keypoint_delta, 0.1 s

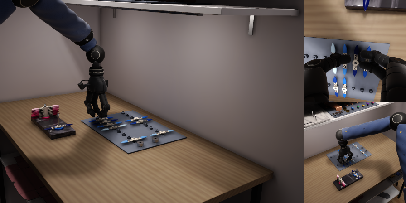R -212 487 1370, 5 100 -8, -59 9 80, 21, tips 0 -22 158, 15 21 160, -15 21 160. Base. Camera 534, 1 29 96, 100 -3 0

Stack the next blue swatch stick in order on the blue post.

R525517514498501507503499500t500500500i500499500m500499500 B500500500
